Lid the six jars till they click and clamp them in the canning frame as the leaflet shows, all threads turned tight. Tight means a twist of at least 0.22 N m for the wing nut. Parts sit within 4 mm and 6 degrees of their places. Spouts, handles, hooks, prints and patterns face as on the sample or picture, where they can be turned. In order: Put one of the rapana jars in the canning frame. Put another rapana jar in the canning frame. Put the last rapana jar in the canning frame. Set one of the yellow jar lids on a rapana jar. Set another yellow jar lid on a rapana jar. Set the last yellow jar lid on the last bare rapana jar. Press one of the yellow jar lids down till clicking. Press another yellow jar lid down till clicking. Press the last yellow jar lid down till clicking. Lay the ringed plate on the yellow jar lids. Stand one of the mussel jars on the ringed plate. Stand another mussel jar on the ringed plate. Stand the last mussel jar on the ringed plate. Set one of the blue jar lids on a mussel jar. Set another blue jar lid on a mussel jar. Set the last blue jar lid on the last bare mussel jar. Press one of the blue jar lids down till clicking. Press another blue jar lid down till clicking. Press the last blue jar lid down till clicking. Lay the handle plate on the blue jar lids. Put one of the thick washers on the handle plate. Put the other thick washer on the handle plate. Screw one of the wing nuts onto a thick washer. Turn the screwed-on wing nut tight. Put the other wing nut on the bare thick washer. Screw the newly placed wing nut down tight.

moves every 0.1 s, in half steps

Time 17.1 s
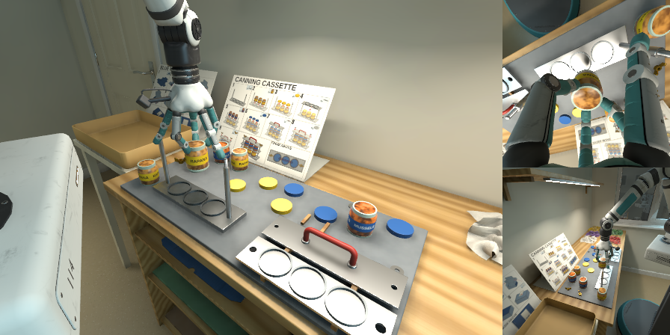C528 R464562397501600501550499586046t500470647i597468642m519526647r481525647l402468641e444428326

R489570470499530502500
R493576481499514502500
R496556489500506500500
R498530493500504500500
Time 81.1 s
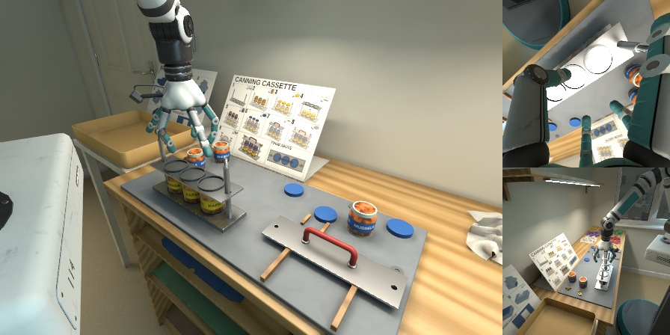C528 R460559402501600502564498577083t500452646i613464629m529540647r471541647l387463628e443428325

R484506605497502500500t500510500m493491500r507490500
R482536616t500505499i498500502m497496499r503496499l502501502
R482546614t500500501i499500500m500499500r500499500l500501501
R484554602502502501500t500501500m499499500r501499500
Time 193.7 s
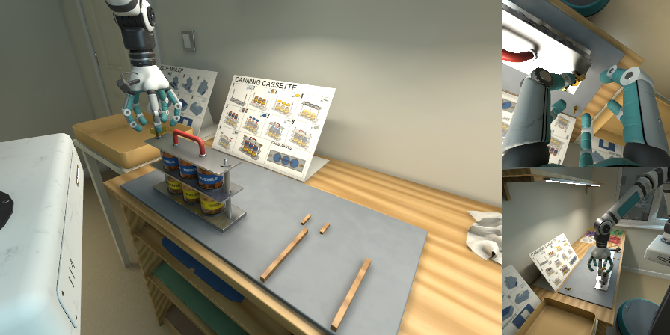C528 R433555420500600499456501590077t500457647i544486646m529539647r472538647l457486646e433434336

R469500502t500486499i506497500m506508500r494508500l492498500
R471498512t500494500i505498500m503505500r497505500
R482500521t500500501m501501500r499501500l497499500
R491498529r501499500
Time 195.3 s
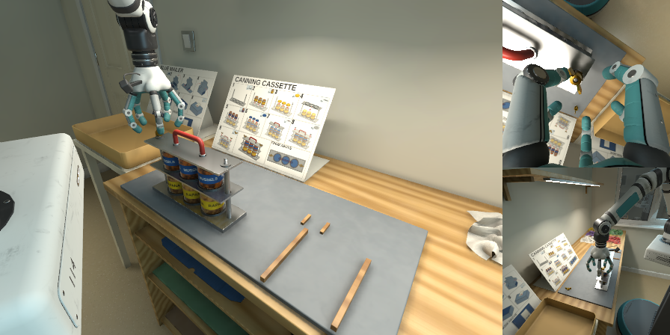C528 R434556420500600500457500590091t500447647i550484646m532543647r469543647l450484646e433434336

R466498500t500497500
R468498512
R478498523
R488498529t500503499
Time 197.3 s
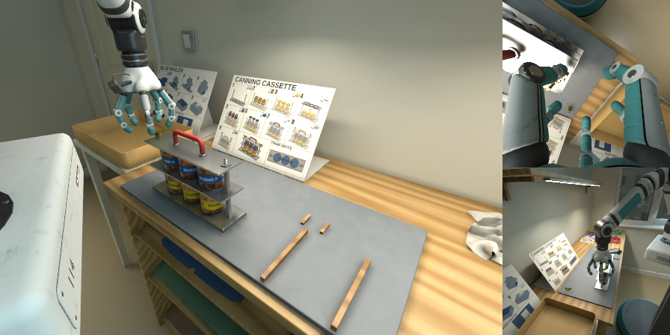C528 R428556422500600499457501590094t500442647i550484646m532543647r469543647l450484646e431435338

R502498531t500505500
R515498529t500506500
R527498521t500507500
R535498511t500506499
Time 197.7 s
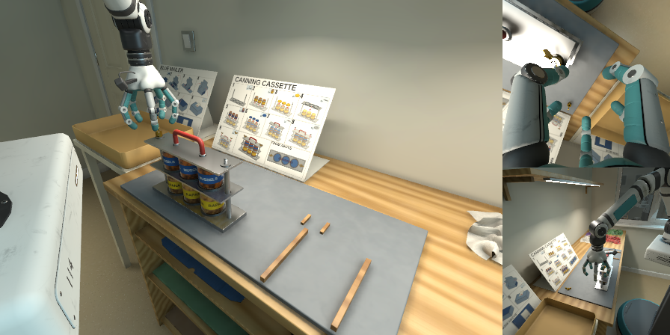C528 R430556428500600499457501590091t500446647i550484646m532543647r469543647l450484646e432438342

R537498497
R534498484
R523498473
R513498464t500497501
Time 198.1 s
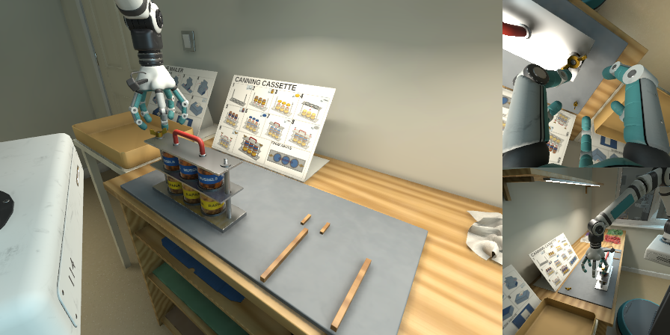C528 R436556426500600500457500590088t500452646i550484646m532543647r469543647l450484646e434437341

R497498463t500495501
R484498466t500494501
R475500474t500494501
R468500486t500495501
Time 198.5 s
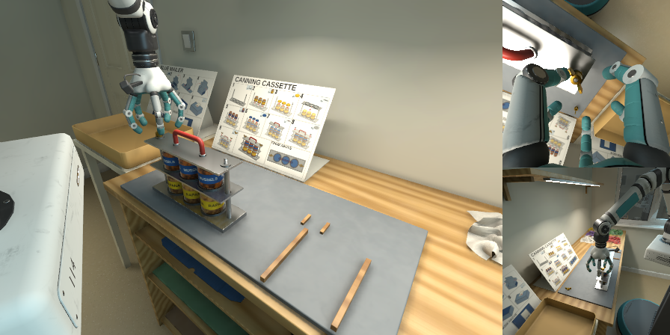C528 R434556420500600500457500590090t500448647i550484646m532543647r469543647l450484646e434434336

R464498499t500496501
R467498511t500499500
R476498522
R488498529t500503499
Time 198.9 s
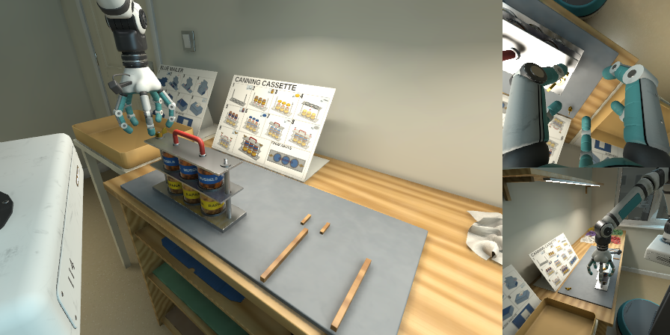C528 R428556422500600499457501590094t500442647i550484646m532543647r469543647l450484646e431435338

R502498531t500505499
R514498530t500506499
R524498521t500507500
R535498511t500505500
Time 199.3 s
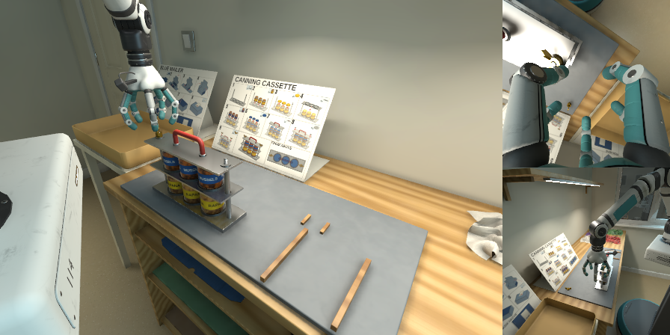C528 R430556428500600499457501590092t500446646i550484646m532543647r469543647l450484646e432438342

R529498503t500504500
Rt500501500
Rt500499500
Rt500498500
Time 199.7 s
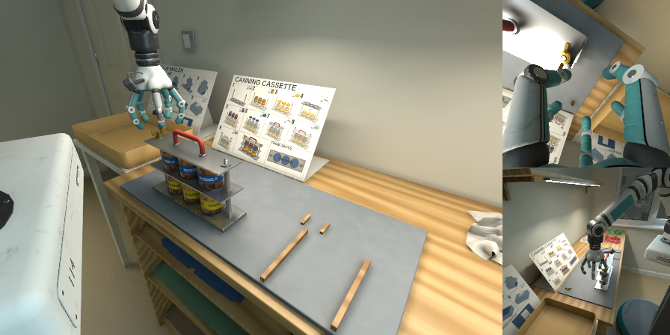C528 R433556429500600499457500590088t500450646i550484646m532543647r469543647l450484646e433439343

Rt500497500
R511498491
R521498481t500496500
R521498473t500496501
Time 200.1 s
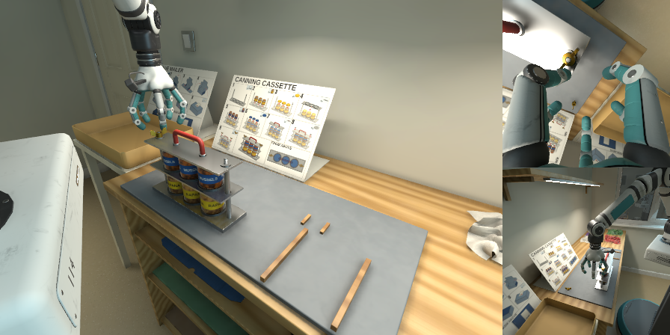C528 R435556428500600500457500590089t500450646i550484646m532543647r469543647l450484646e434438342

R512498468t500495501
R504498474
R499498486t500494500
Rt500495500
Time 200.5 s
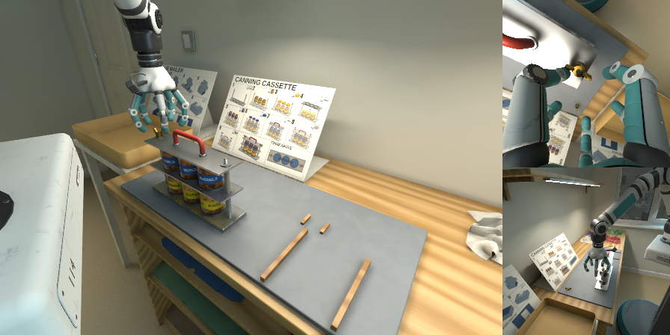C528 R437556423500600500457500590090t500448647i550484646m532543647r469543647l450484646e435436339

hold
hold
R500490494500496500500t500503500i497501500m498497500r502497500l504501500
R500476494500490500500t500507500i493502500m496494500r504494500l507502500
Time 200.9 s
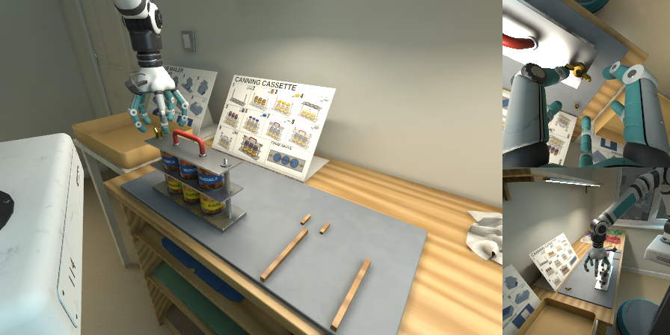C528 R437556423500600499455501590091t500446647i550484646m531543647r469543647l450484646e435435339

R499474492500468500500t500511500i490503500m494492500r506492500l510503500
R500484487500434500500t500512500i489504500m493491500r507491500l511503500
R503492484500412500500t500512500i489504500m493490500r507490500l511504500
R503496481500406500500t500511500i489504500m493490500r507490500l511504500
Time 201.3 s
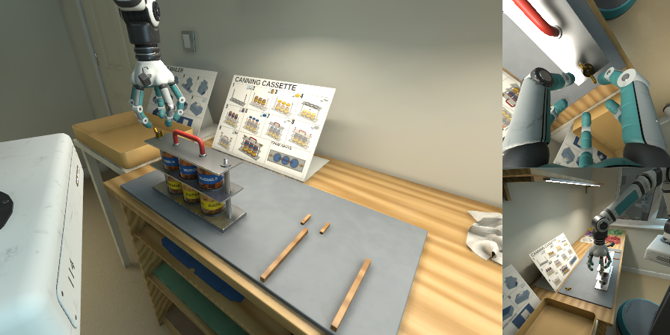C528 R437552421500600499422501562065t500460647i538488646m524533647r476533647l462487647e435433336

R504498480500404500500t500511500i489503500m493490500r507490500l511504500
R504498480502402501500t500502499i498500499m498498499r501498499l502501499
R504498480502402501500t500508497i490503496m493491496r506491496l510503496
R503496481500402500500t500502500i499501500m499498500r501498500l502500500
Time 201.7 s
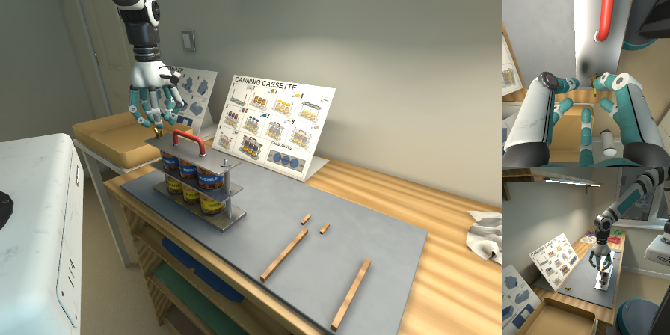C528 R438552417500600500400500494047t500469646i530490645m518525646r481525646l470491645e435431333

R503496481501404498500t500503501i498501501m498497501r502498501l502501501
R503496481501406498500t500501502i500500502r501499502l501500502
R501498483500422500500t500503499i496501499m497496499r503496499l504501499
R502498488500446500500t500512495i484505493m490486492r510486492l516505492
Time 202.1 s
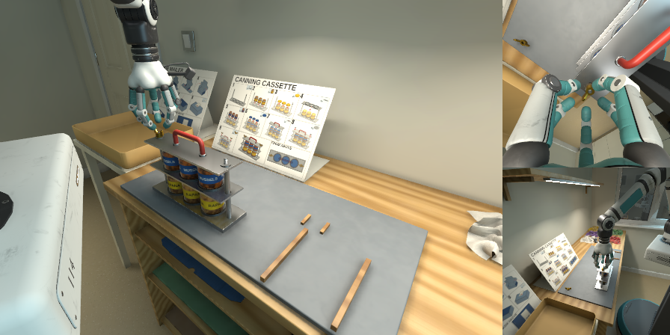C528 R438552414500600500426500433039t500472646i527491646m516522647r484522646l474491646e435430330

R501498493500468500500t500501500i499500500m499500500r500499500l501500500
Rt500504499i495502498m496495498r503495498l505502498
Rt500494503i507498504m505507504r495507504l492498504
hold
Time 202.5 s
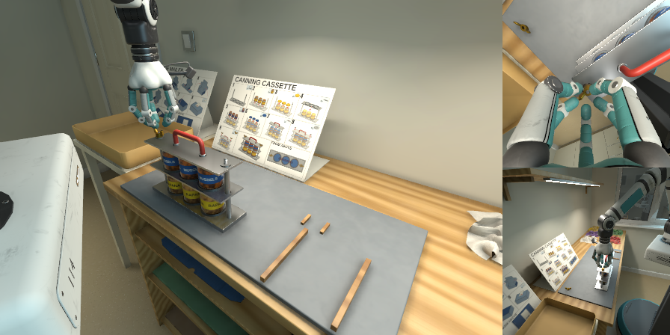C528 R439552413500600500436500423027t500477645i521493644m512517644r487517644l480493644e435430330

hold
R500506497500498500500l498499501
R500520497500494500500
R500528497500494500500
